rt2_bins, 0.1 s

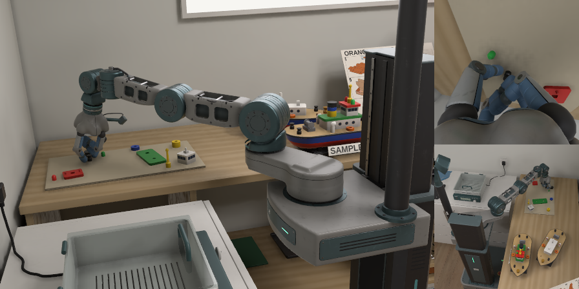R 608 -541 27, 18 -18 -97, 70 71 0, 25, tips 0 -22 157, -23 0 97, 0 22 157, 14 0 130. Base. Camera 548 1013 557, -22 -92 -32, -97 25 -4

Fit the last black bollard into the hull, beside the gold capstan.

0 128 128 128 128 128 128 217 128 130 128 128 128 128 128 126 128 128 128 128 128 128 128
